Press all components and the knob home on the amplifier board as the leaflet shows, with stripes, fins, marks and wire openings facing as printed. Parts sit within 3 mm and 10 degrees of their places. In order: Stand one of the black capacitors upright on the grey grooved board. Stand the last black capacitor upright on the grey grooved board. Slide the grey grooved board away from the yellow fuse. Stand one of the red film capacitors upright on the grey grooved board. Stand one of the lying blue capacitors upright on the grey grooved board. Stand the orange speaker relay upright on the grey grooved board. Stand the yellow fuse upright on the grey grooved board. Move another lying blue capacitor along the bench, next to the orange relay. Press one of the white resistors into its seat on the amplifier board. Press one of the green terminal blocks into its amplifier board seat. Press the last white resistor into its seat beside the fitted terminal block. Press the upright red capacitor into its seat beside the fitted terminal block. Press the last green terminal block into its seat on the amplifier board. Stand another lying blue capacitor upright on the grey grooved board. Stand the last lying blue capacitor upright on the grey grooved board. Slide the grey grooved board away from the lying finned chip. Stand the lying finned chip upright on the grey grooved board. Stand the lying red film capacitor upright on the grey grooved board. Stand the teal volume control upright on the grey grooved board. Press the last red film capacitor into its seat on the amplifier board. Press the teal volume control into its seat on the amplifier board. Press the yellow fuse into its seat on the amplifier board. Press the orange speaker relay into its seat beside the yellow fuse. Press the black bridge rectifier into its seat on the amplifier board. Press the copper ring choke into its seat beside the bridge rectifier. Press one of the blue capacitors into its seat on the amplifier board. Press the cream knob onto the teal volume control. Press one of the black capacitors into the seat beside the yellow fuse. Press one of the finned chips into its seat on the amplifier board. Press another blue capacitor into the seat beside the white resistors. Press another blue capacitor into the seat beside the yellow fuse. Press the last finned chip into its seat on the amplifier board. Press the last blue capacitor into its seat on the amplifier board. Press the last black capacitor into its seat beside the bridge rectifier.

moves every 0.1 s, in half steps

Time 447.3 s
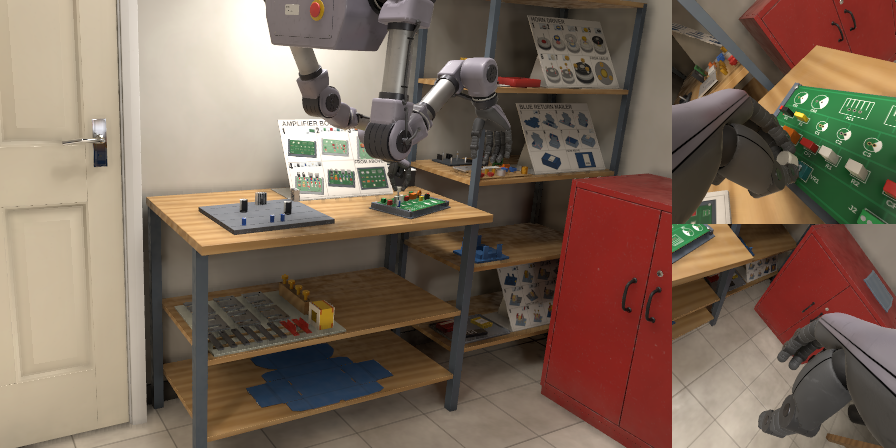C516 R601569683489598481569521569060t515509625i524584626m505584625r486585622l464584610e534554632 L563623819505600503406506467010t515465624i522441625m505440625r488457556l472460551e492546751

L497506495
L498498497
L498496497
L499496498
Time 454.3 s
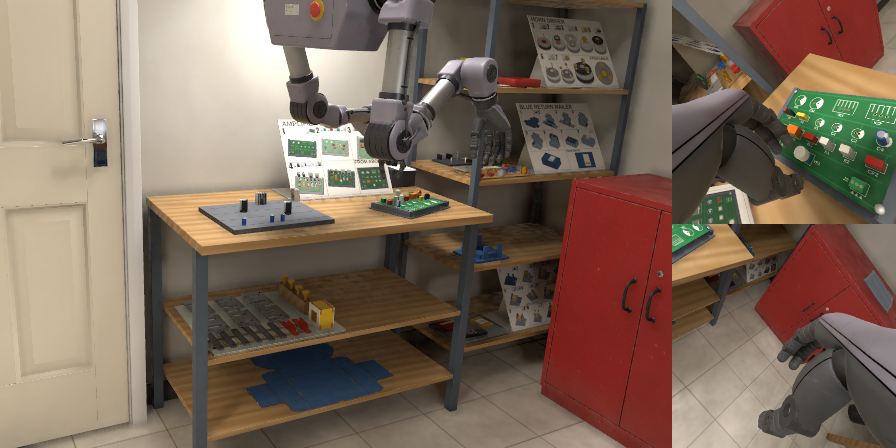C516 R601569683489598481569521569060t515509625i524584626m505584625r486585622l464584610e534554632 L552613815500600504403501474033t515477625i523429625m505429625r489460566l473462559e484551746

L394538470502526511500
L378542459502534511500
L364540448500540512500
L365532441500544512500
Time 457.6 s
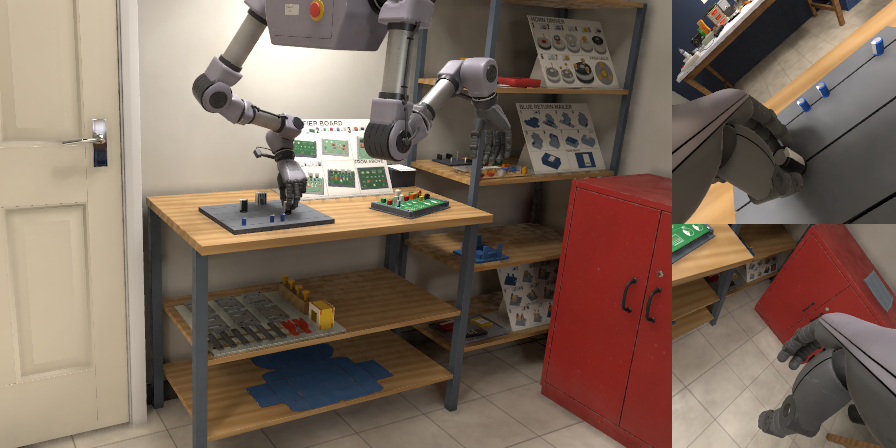C516 R601569683489598481569521569060t515509625i524584626m505584625r486585622l464584610e534554632 L470628757500600500452500588028t515474625i522431625m505431625r489460566l473462559e416542726

Lt500495500i500505500m500505500
Lt500495500i500505500m500505500
Lt500498500i500505500m500506500
Lt501495499i500502500m500503499
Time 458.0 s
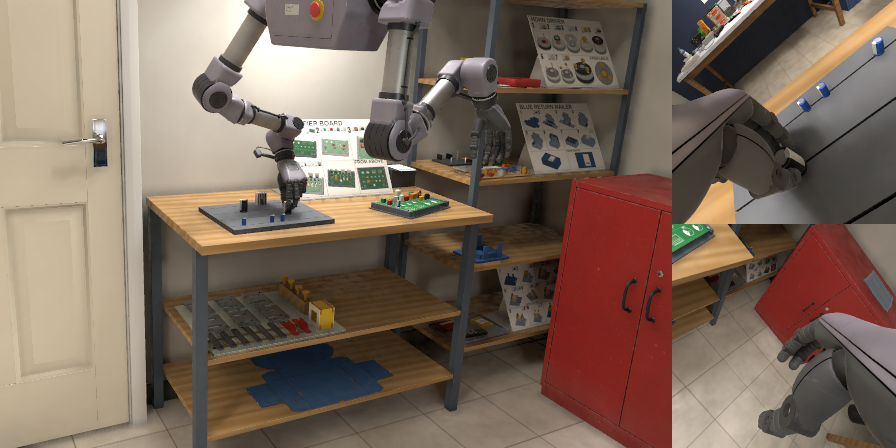C516 R601569683489598481569521569060t515509625i524584626m505584625r486585622l464584610e534554632 L470628757500600500452500588020t515471625i522436626m505436626r489460566l473462559e416542726

Lt502485495i500506498m500506497r500500498l500500498
Lt503475491i499510496m500510495r500500497
Lt502474490i499512495m500512494l500500497
Li499514495m500513494r500500497
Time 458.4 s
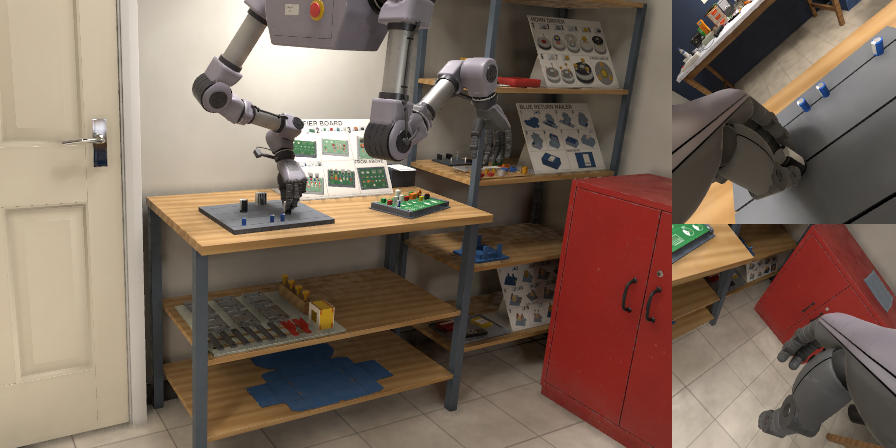C516 R601569683489598481569521569060t515509625i524584626m505584625r486585622l464584610e534554632 L470628757500600500452500588017t515468624i522437625m505436625r489460563l473462557e416542726

Lr500500497l500500498
Li499513496l500500498
Lr500499497l500500498
hold
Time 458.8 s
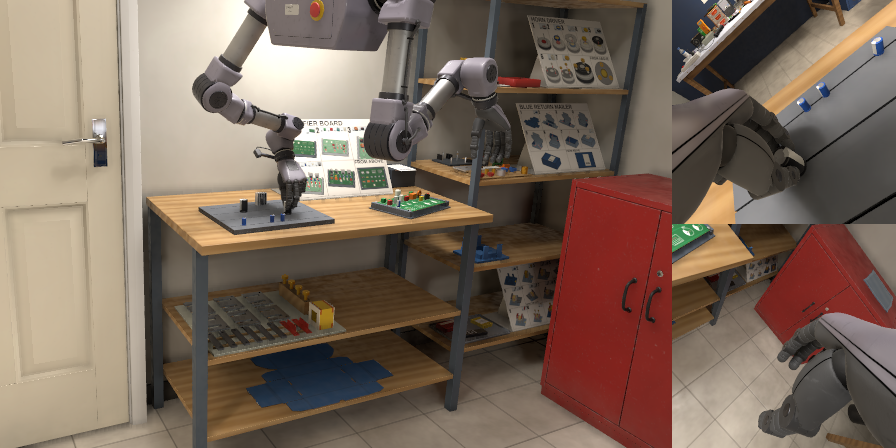C516 R601569683489598481569521569060t515509625i524584626m505584625r486585622l464584610e534554632 L470628757500600500452500588017t514468624i522437625m505436625r489459560l473462554e416542726

L500498500r500499497l500499498
L500492500
L500486500
L500478500t503475491r500499499l500499499
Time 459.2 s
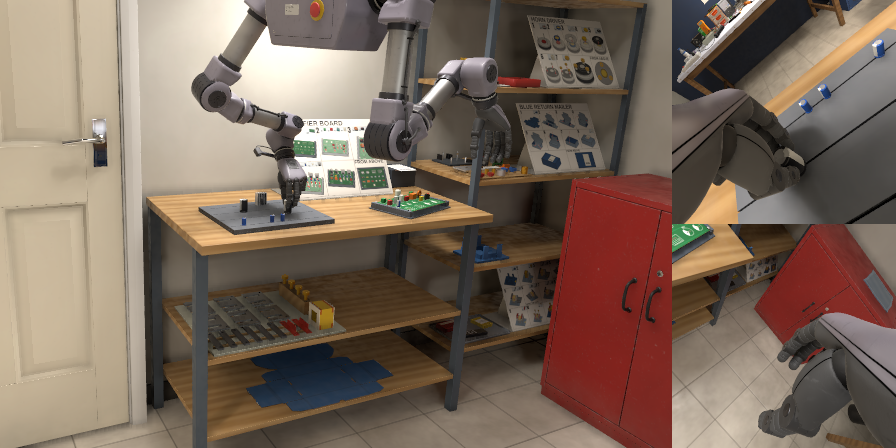C516 R601569683489598481569521569060t515509625i524584626m505584625r486585622l464584610e534554632 L470627757500600500452500588017t514468624i522437625m505436625r488458557l473462553e415541726

L500470500
L498456501
L498446501l500499499
L500442500
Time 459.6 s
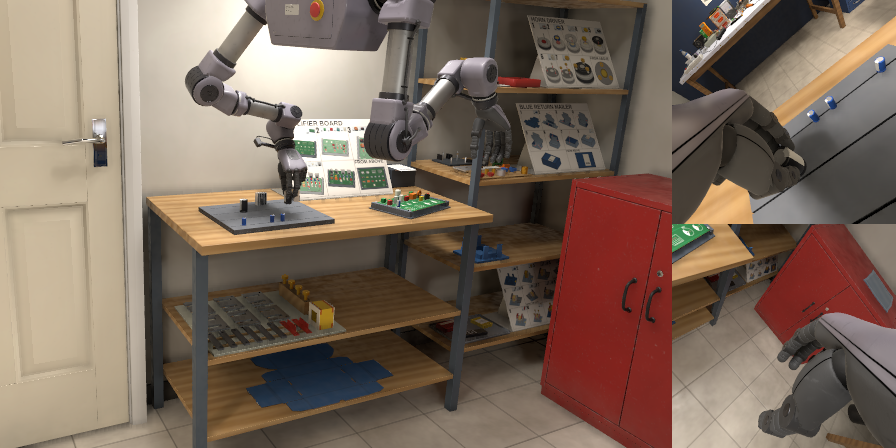C516 R601569683489598481569521569060t515509625i524584626m505584625r486585622l464584610e534554632 L469618757500600500452500588017t514468624i522437625m505437625r488457556l472461552e409537728

L500446500
L500466500
hold
hold
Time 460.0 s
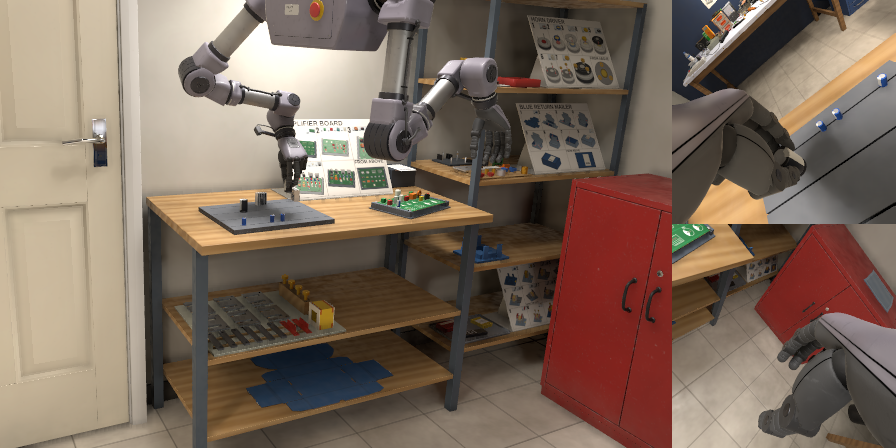C516 R601569683489598481569521569060t515509625i524584626m505584625r486585622l464584610e534554632 L469610757500600500452500588017t514468624i522437625m505437625r488457556l472460551e403532732

hold
B500500499
B499502494
B497504484
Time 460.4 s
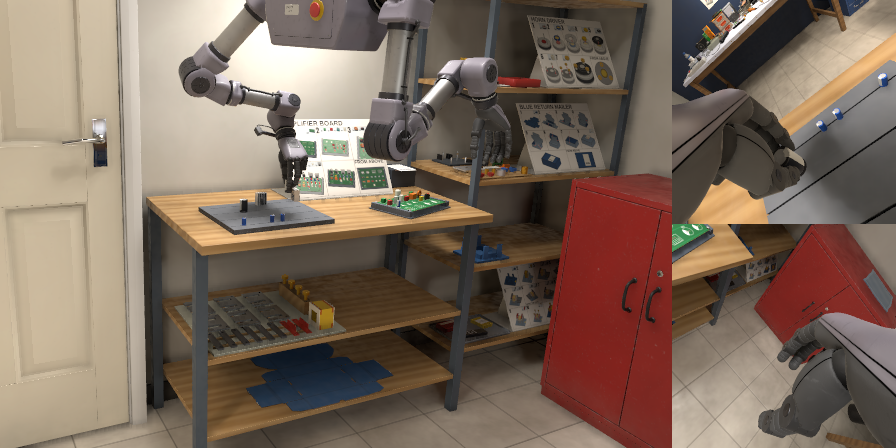C516 R601569682489598481570521569060t515509625i524584626m505584625r486585622l464584610e533554632 L470610757500600500452500588017t514468624i522437625m505437625r488457556l472460551e404532733

B495507472
B494510460
B492513450
B491515442
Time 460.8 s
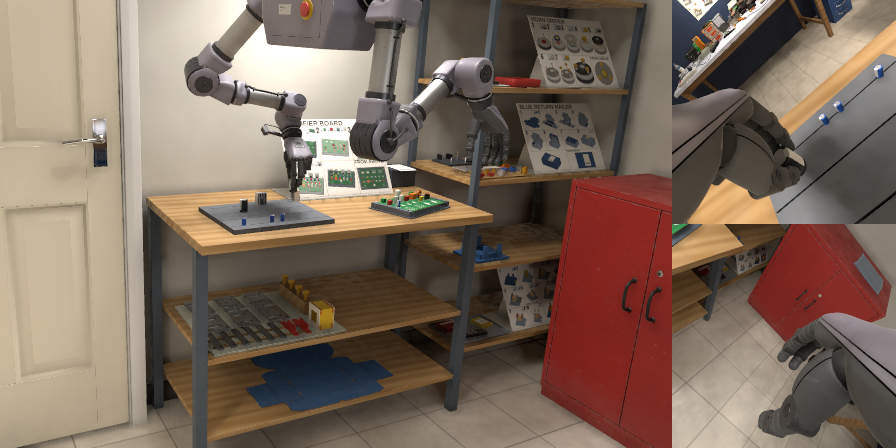C516 R596569672487598483577521561060t515509625i524584626m505584625r486585622l464584610e524554629 L474610760500600500462500592017t514468624i522437625m505437625r488457556l472460551e406532743

B490517433
B489519426
B488520421
B488521419
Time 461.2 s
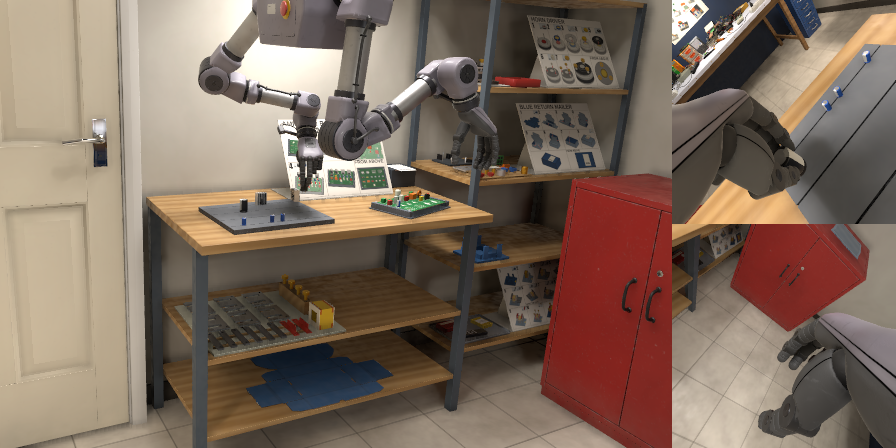C516 R584569654484598486587521544060t515509625i524584626m505584625r486585622l464584610e505554627 L483610765500600500482500598017t514468624i522437625m505437625r488457556l472460551e412532763

B488521418
B488521420
B488520423
B489519427
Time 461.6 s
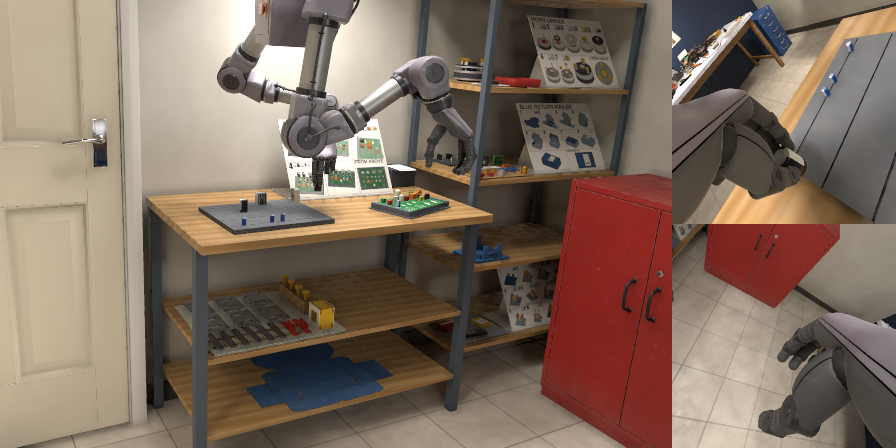C516 R566569637481598490595521522060t515509625i524584626m505584625r486585622l464584610e483554629 L494610769500600500505500600017t514468624i522437625m505437625r488457556l472460551e425532783

B490517432
B491515439
B492513450
B493511460
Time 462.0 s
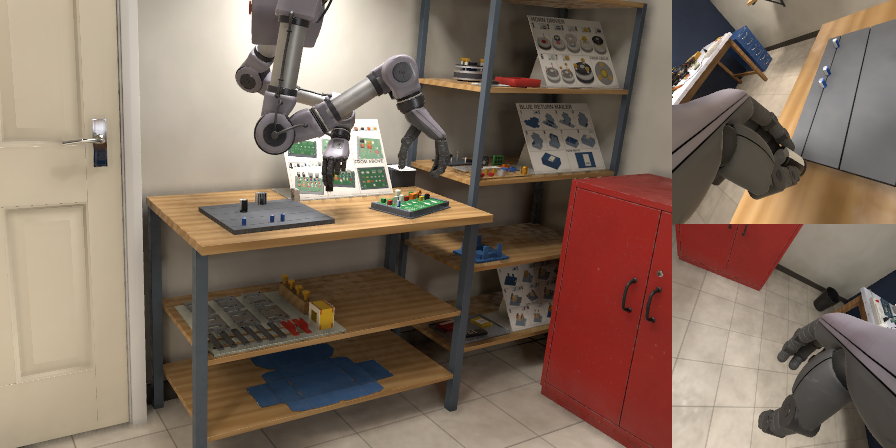C516 R550569627480598494598521505060t515509625i524584626m505584625r486585622l464584610e467554634 L503610770500600500523500597017t514468624i522437625m505437625r488457556l472460551e437532796

B495507471
B497504481
hold
hold
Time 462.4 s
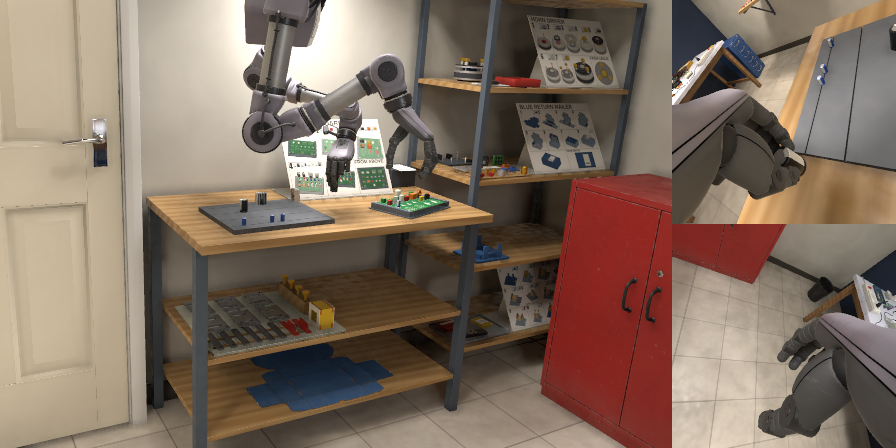C516 R545569624479598495598521499060t515509625i524584626m505584625r486585622l464584610e462554636 L506610770500600500529500596017t514468624i522437625m505437625r488457556l472460551e442532800

hold
hold
hold
L522498510502492499500t504475491
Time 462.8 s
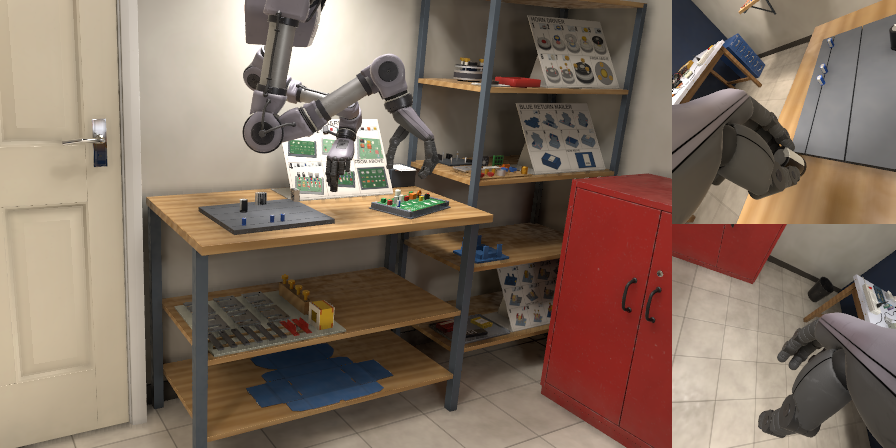C516 R545569624479598495598521499060t515509625i524584626m505584625r486585622l464584610e462554636 L505610770500600500529500596017t514468624i522437625m505437625r488457556l472460551e442532799

L547496521504482500500
L573498533507472500500
L591502539509466499500
L610504548508458498500
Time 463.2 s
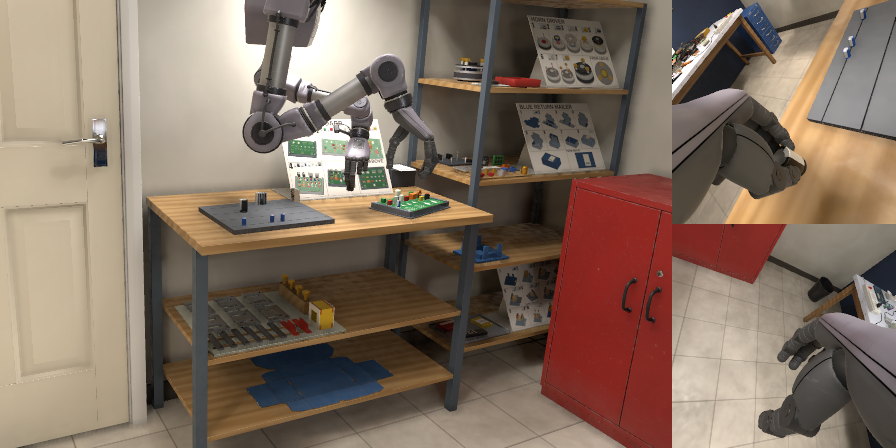C516 R545569624479598495598521499060t515509625i524584626m505584625r486585622l464584610e462554637 L522610777500600505507495600017t515468624i522437625m505437625r488457556l472460551e450533803

L626504555507452496500
L633502558505450497500
L634500560502448496500
L634498560501448495500
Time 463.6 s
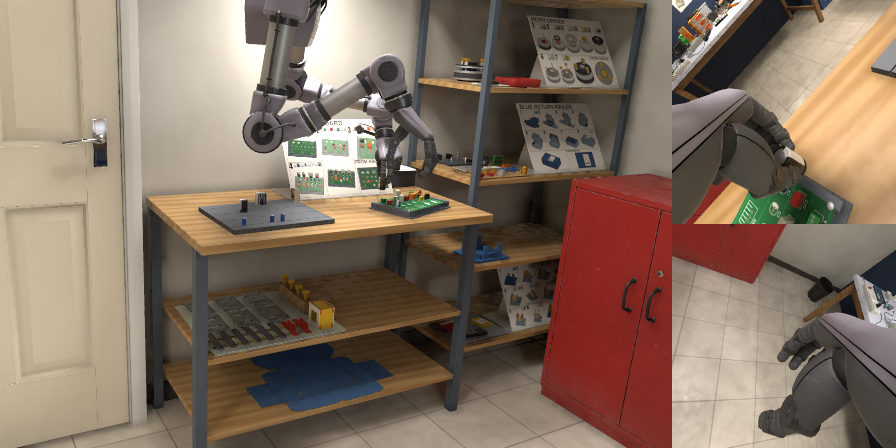C516 R545569624479598495598521499060t515509625i524584626m505584625r486585622l464584610e462554637 L549611790499600507471493595017t515468624i522437625m505437625r488457556l472460551e466537804

L629496560500448496500
L630496558497448495500
L630496558494446494500
L612496552494452494500
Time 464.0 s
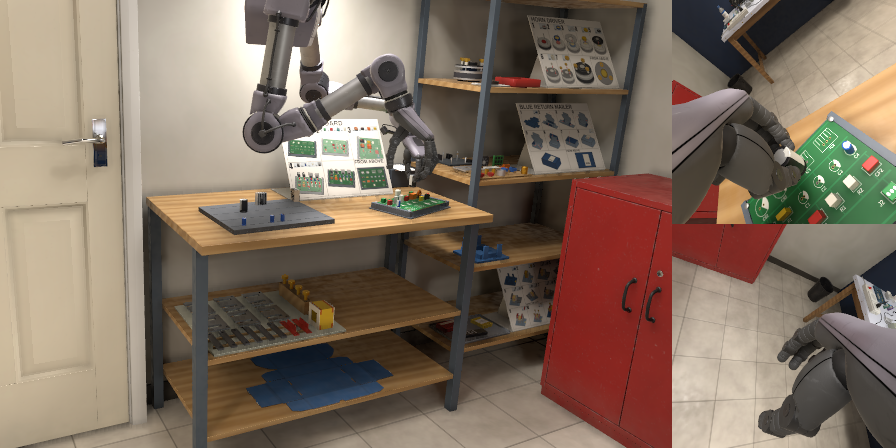C516 R545569624479598495598521499060t515509625i524584626m505584625r486585622l464584610e462554637 L575610803499600503438497578017t515468624i522437625m505437625r488457556l472460551e485540802

L593498542494460494500
L571508532495470496500
L547518521498480497500
L522522510499488498500
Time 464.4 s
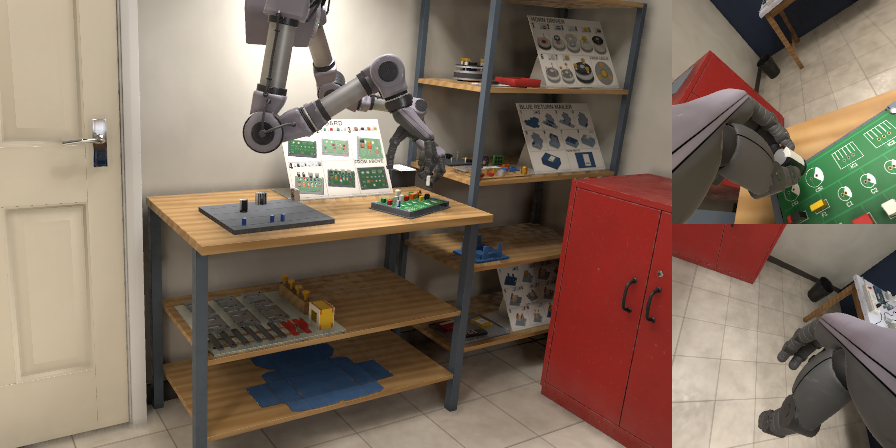C516 R545569624479598495598521499060t515509625i524584626m505584625r486585622l464584610e462554637 L588612809501600499424502564017t515468624i522437625m505437625r488457556l472460551e499539799

L507518503
L500512500
hold
hold
hold
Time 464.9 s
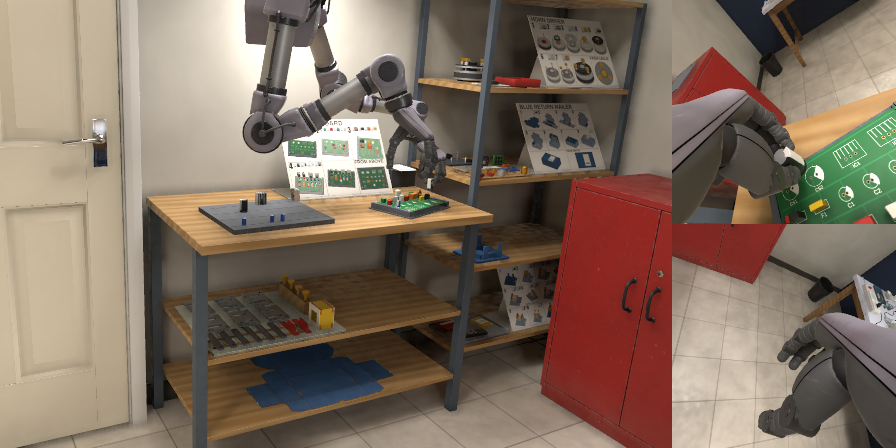C516 R545569624479598495598521499060t515509625i524584626m505584625r486585622l464584610e462554636 L589614809502600499423502564017t515468624i522437625m505437625r488457556l472460551e501539797

L500510500500502500500
L500522500501504502500
L502530499
L502532499
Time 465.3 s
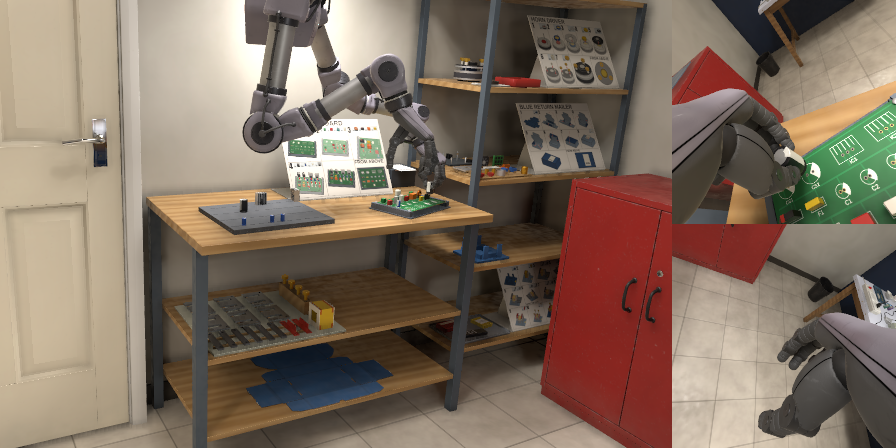C516 R545569624479598495598521499060t515509625i524584626m505584625r486585622l464584610e462554637 L589617809501600500424501565017t515468624i522437625m505437625r488457556l472460551e504539796

L500530500
L500526500
L500518500
L500512500
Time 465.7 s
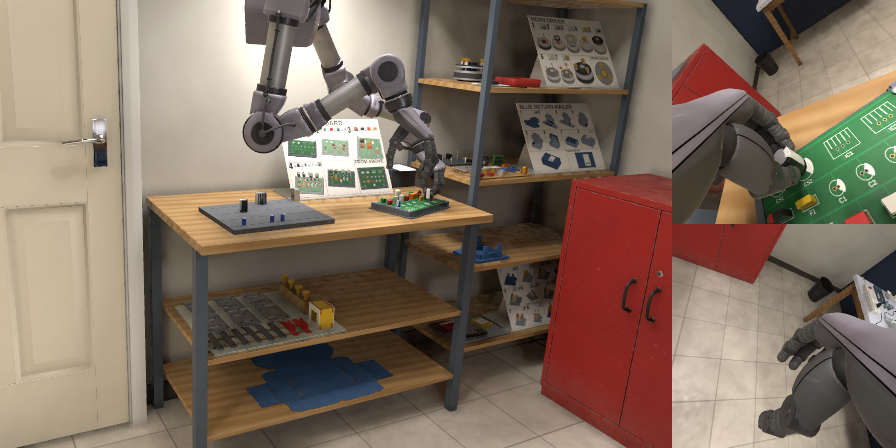C516 R545569624479598495598521499060t515509625i524584626m505584625r486585622l464584610e462554637 L589623809501600500424501565017t515468624i522437625m505437625r488457556l472460551e508539793

L500506500
L500504500
L500504500
L500504500
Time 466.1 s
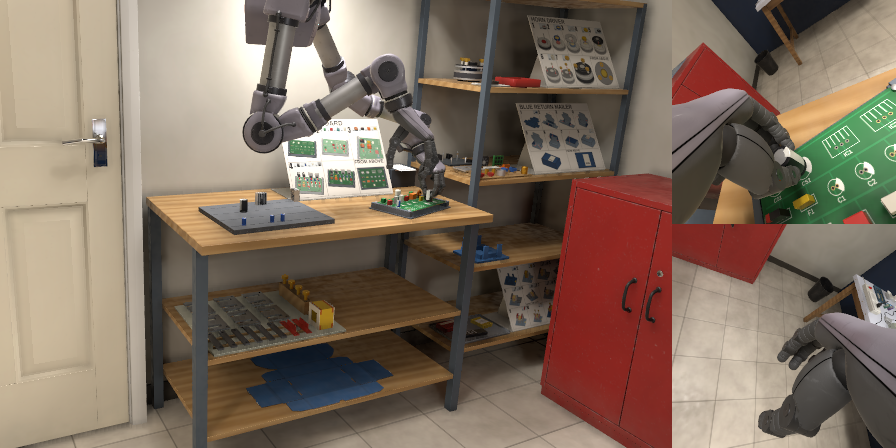C516 R545569624479598495598521499060t515509625i524584626m505584625r486585622l464584610e462554637 L589624809501600500424501565017t515468624i522437625m505437625r488457556l472460551e509539793

L497506499
L497508499
L496508498
L496508498
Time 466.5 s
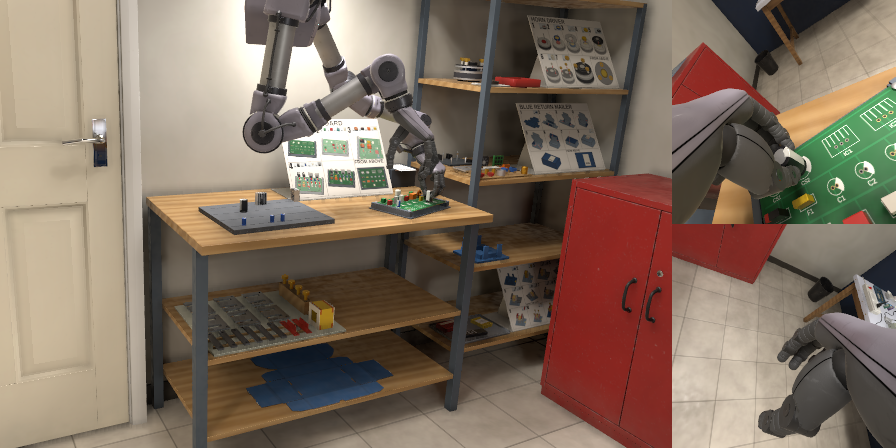C516 R545569624479598495598521499060t515509625i524584626m505584625r486585622l464584610e462554636 L589624809501600500424501565017t515468624i522437625m505437625r488457556l472460551e510539793

hold
hold
hold
L495510499
L495512499t502475491
